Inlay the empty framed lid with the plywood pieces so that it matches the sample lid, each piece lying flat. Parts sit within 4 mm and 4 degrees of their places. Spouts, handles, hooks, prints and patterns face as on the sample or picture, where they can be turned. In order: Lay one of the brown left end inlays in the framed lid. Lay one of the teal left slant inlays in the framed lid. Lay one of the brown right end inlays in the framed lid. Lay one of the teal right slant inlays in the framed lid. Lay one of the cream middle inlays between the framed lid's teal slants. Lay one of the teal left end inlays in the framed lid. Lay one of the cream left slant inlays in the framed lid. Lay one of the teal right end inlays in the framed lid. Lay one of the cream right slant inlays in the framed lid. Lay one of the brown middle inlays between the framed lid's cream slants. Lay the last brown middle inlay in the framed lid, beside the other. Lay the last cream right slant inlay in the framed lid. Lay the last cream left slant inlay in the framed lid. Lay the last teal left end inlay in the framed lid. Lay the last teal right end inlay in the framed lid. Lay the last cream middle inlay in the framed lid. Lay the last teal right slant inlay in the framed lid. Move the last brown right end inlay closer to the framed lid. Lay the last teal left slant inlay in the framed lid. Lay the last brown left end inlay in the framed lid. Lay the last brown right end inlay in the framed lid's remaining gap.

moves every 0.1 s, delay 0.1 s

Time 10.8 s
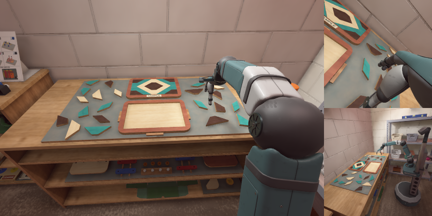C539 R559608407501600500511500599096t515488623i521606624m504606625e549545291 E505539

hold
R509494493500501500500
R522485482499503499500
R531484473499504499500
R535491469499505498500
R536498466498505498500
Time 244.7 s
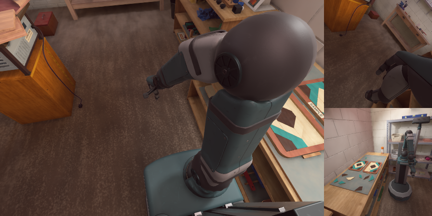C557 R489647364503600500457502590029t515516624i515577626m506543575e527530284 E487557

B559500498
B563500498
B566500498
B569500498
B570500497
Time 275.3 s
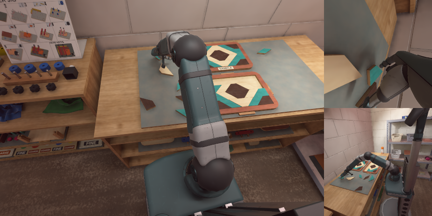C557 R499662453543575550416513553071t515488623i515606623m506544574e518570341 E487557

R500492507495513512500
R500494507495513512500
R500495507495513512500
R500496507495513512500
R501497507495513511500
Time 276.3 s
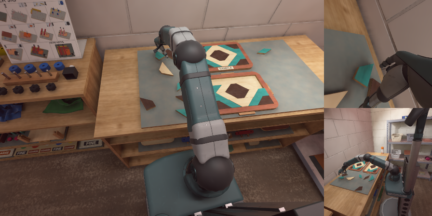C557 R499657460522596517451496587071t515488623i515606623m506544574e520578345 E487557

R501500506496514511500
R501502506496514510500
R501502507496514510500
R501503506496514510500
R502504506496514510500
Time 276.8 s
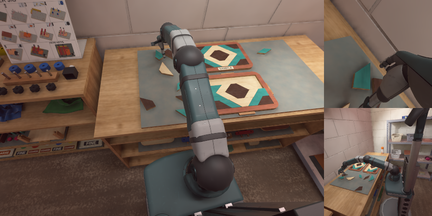C557 R498657463504600505477496597071t515488623i515606623m506544574e521585348 E487557

R502505506496515510500
R501507506496515510500
R501511505497513509500
R501515504498510507500
R500511503499506504500
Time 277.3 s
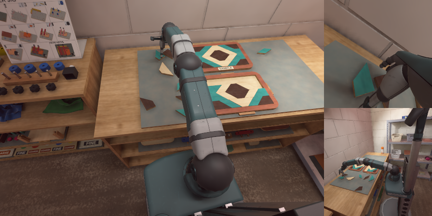C557 R498661465486599499504502600071t515488623i515606623m506544574e522593351 E487557

R500504501
hold
R500499500500500500500
hold
R500500500
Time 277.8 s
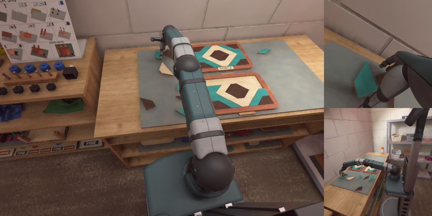C557 R498664466482598498509503600071t515488623i515606623m506544574e522596352 E487557

hold
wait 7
R495501499498506505500
R490503498496512509500
R488504497495514510500
R489505497495514510500
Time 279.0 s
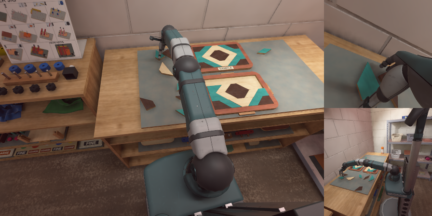C557 R496664466475597497518507598071t515488623i515606623m506544574e521597352 E487557

R492508498497511508500
R494510499498507505500
R493507497
R491503495500501501500
R488500492501500502500
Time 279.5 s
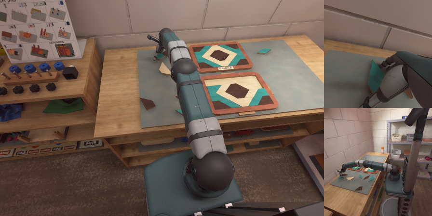C557 R491668464463593497533516593071t515488623i515606623m506544574e519600352 E487557

R486500491501500502500
R487500490501500502500
R488500489
R488499487500500502500
R490498488
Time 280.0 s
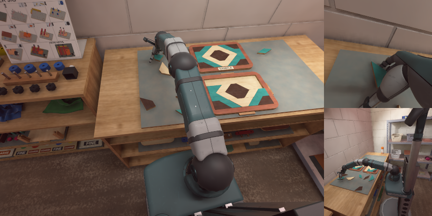C557 R484668460460592499532515593071t515488623i515606623m506544574e516591349 E487557

R494491493500500501500
R501482498501500500500
R515483502505500500500
R528489505509500499500
R528501505509500499500
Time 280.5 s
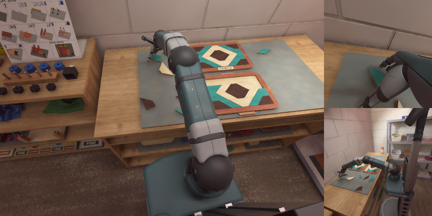C557 R486662457460591504533510594071t515488623i515606623m506544574e519580346 E487557

R521510504507500499500
R511509502504500499500
hold
R501500500
hold
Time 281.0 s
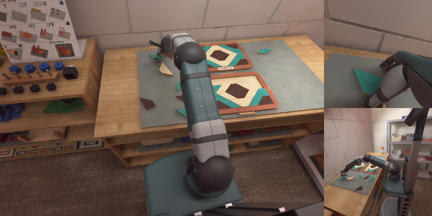C557 R493665459461591512533501594071t515488623i515606623m506544574e521579346 E487557

hold
hold
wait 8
R499506502499496496500t500511501i500482502
R499513504498491492500
R499516503498493494500t500513500i500484501
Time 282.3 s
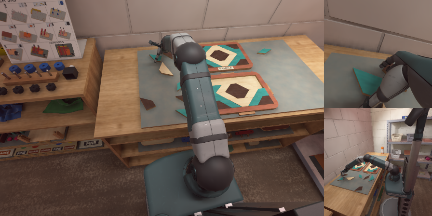C557 R493665459463592511531501595067t515490624i515602624m506544574e520580347 E487557

R500512501t500511500i500495500
R500506499t500503500i500497500
R500502500500500500500t500507501i500492500m500500498
R500501500t500502500i500498500m500499500
Rt500507500i500494500m500500499
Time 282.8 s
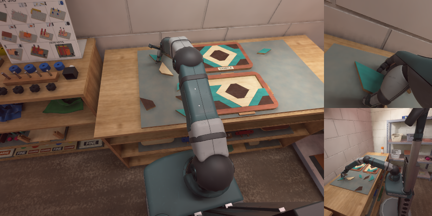C557 R493671460467594507525501597043t515506625i515585625m506544573e520585348 E487557

Rt500503500i500495500m500500501
Rt500503500
Rt500503500i500495500
Ri500495500
Rt500503500
Rt500503500
Rt500502500
Rt500506499i500492499m500500498
Rt501510499i501488499m500500497
hold
R499501500499499499500t501510499i501488499m500500497
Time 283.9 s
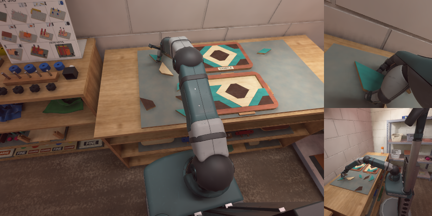C557 R493671460467594507525501597032t515514624i515580625m506544572e520585348 E487557

R498500500498494495500t500510499m500500497
R498500500498489491500m500500497
R497500501498487490500i501488499m500500497
R496500501499486489500
R497500500500486489500t500509499i501490499m500500497
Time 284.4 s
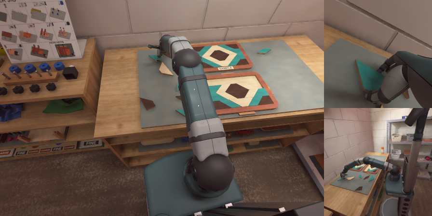C557 R493671460478597501512502599032t515514624i515580625m506544568e520588349 E487557

R497500500500486490500t500508499m500500497
R497500500500486490500t500507499i501491499
R497500500501485490500m500501498
R497500500502485490500i501492499m500501498
R498500499502485490500
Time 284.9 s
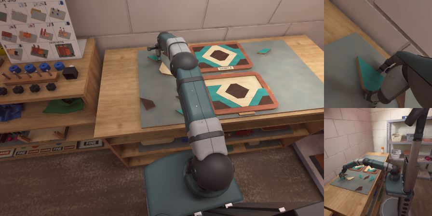C557 R492671460497600498485501599033t515514624i515579625m506544564e518592350 E487557

R498500499502486490500
R499500499503487491500
R499500499502492494500t499509499i500491499
hold
hold
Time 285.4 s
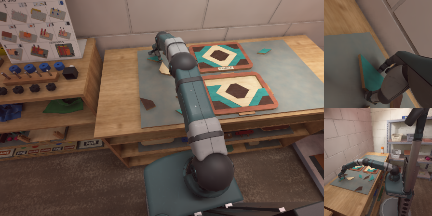C557 R492670460513599504462502592033t515514624i515579625m506545563e517592350 E487557

R500500500500500500500
R500500500500499499500
R500500500502494496500
R499501499504489492500t500508500i502492500
R499501498505486491500
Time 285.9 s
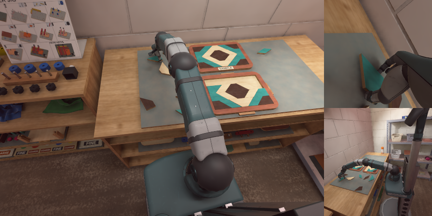C557 R492670460517598507456501590033t515514624i514579625m506545563e517591350 E487557

R499501498506486490500
R498501498506486490500
R498501497507486490500
R499502497508487491500t499507499
R500502498508488491500
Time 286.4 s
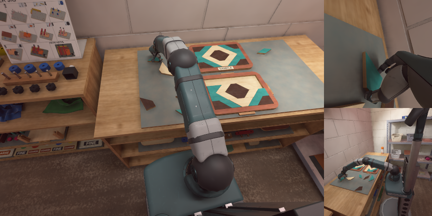C557 R492670459531591527433501574033t515514625i515580625m506545563e516585347 E487557

R500502498508488491500
R499502497510488491500
R499502497511489491500
R499502497511490491500
R500502497511490491500
